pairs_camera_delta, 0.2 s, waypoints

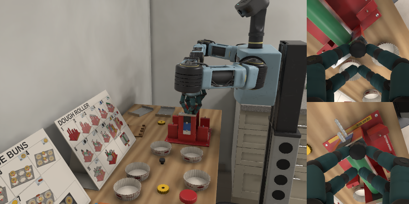R 223 -11 1382, 2 95 32, 71 21 -67, 20, tips 18 -18 131, 19 18 131, -19 9 127, -19 -8 127. L 175 41 1228, 2 95 32, 55 25 -79, 19, tips 19 18 131, 19 -18 131, -19 -7 128, -19 7 127. Base. Camera 612, -2 -95 -32

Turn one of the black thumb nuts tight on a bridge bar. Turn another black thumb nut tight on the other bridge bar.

R: position x=-4 y=-6 z=+18 rotation rx=+1.3 ry=+61.4 rz=+20.7 grip=-15 thumb thumb_x=+0 thumb_y=+7 thumb_z=-2 index index_x=+0 index_y=-11 index_z=-4 middle middle_x=+0 middle_y=+1 middle_z=+0 ring ring_x=+0 ring_y=-1 ring_z=+0 | L: position x=+0 y=-6 z=+18 rotation rx=+1.5 ry=+61.3 rz=+20.6 grip=-15 thumb thumb_x=+0 thumb_y=-4 thumb_z=+0 index index_x=+0 index_y=+5 index_z=-1 middle middle_x=+0 middle_y=-7 middle_z=+2 ring ring_x=+0 ring_y=+7 ring_z=+2 | base forward=+0 left=+0 turn_left=+0.1
